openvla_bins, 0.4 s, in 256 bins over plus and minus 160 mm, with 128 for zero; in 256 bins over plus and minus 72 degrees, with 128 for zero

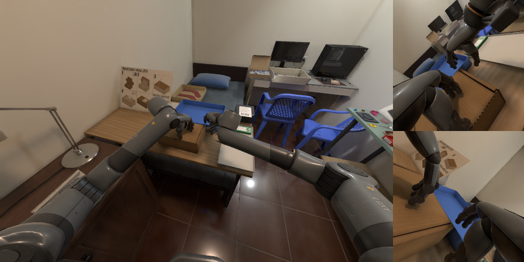R 73 -24 735, -8 52 85, -29 -83 48, 65, tips 17 6 123, 27 86 125, 6 88 124, -16 88 121. L -58 8 670, 1 74 68, -59 55 -59, 54, tips 17 -13 123, 27 -83 125, 6 -85 125, -16 -84 121. Base. Head 5 42. Camera 555, 0 -74 -67

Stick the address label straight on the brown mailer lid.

182 90 120 138 141 140 114 128 136 128 128 128 128 128 120 128 129 118 128 87 111 138 130 150 144 150 128 136 128 128 125 128 128 128 128 128 128 128 128 128 128 128 128
